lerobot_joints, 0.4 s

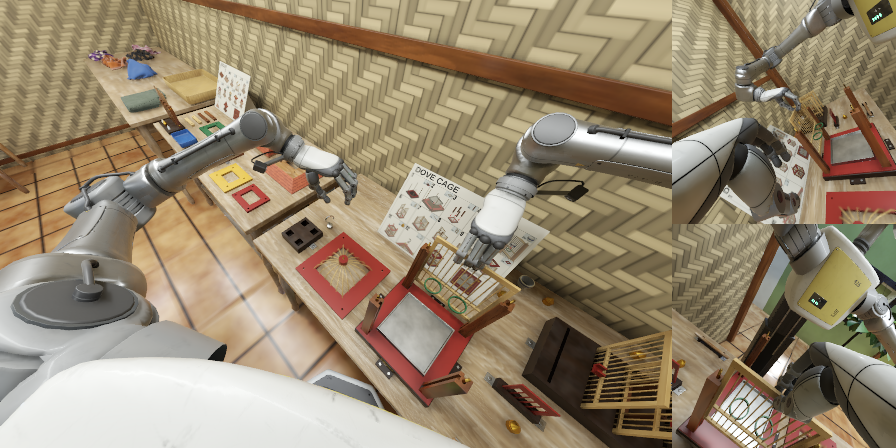R joints 81 62 -77 111 138 -87 -94, 465 -186 309, -12 2 -99, -90 41 12, 0, tips 18 46 134, 25 63 137, 8 62 136, -11 79 131. L joints 39 61 -27 121 110 -62 -36, 533 154 328, 1 -35 -94, -2 94 -35, 44, tips 14 -20 134, 25 -81 136, 6 -81 135, -11 -82 131. Torso joints 819. Base. Camera 130 24 733, 61 20 -77, 31 -95 0
{"right_j1.pos": 81.3, "right_j2.pos": 61.9, "right_j3.pos": -76.7, "right_j4.pos": 110.8, "right_j5.pos": 137.7, "right_j6.pos": -86.6, "right_j7.pos": -93.7, "right_grip.pos": 0, "right_thumb_x.pos": 17.8, "right_thumb_y.pos": 45.8, "right_thumb_z.pos": 134.0, "right_index_x.pos": 25.2, "right_index_y.pos": 62.9, "right_index_z.pos": 137.1, "right_middle_x.pos": 7.5, "right_middle_y.pos": 61.6, "right_middle_z.pos": 135.9, "right_ring_x.pos": -11.0, "right_ring_y.pos": 79.4, "right_ring_z.pos": 130.9, "left_j1.pos": 38.5, "left_j2.pos": 61.0, "left_j3.pos": -27.0, "left_j4.pos": 120.8, "left_j5.pos": 110.2, "left_j6.pos": -61.6, "left_j7.pos": -36.2, "left_grip.pos": 43, "left_thumb_x.pos": 13.6, "left_thumb_y.pos": -20.5, "left_thumb_z.pos": 133.9, "left_index_x.pos": 24.9, "left_index_y.pos": -80.5, "left_index_z.pos": 135.5, "left_middle_x.pos": 6.4, "left_middle_y.pos": -81.1, "left_middle_z.pos": 135.4, "left_ring_x.pos": -11.1, "left_ring_y.pos": -81.7, "left_ring_z.pos": 131.2, "t1.pos": 819.1, "forward.pos": 0.0, "left.pos": 0.0, "turn_left.pos": 0.0}

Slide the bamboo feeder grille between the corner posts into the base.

{"right_j1.pos": 77.7, "right_j2.pos": 59.9, "right_j3.pos": -79.6, "right_j4.pos": 110.3, "right_j5.pos": 133.0, "right_j6.pos": -82.9, "right_j7.pos": -96.1, "right_grip.pos": 0, "right_thumb_x.pos": 22.5, "right_thumb_y.pos": 67.1, "right_thumb_z.pos": 125.0, "right_index_x.pos": 23.5, "right_index_y.pos": 52.7, "right_index_z.pos": 133.8, "right_middle_x.pos": 6.2, "right_middle_y.pos": 49.3, "right_middle_z.pos": 129.7, "right_ring_x.pos": -11.0, "right_ring_y.pos": 79.4, "right_ring_z.pos": 130.9, "left_j1.pos": 38.4, "left_j2.pos": 61.0, "left_j3.pos": -27.1, "left_j4.pos": 120.8, "left_j5.pos": 110.1, "left_j6.pos": -61.5, "left_j7.pos": -36.3, "left_grip.pos": 43, "left_thumb_x.pos": 13.8, "left_thumb_y.pos": -21.0, "left_thumb_z.pos": 134.0, "left_index_x.pos": 25.0, "left_index_y.pos": -80.4, "left_index_z.pos": 135.5, "left_middle_x.pos": 6.4, "left_middle_y.pos": -81.2, "left_middle_z.pos": 135.5, "left_ring_x.pos": -11.1, "left_ring_y.pos": -82.4, "left_ring_z.pos": 131.1, "t1.pos": 820.7, "forward.pos": 0.1, "left.pos": -0.1, "turn_left.pos": 0.0}
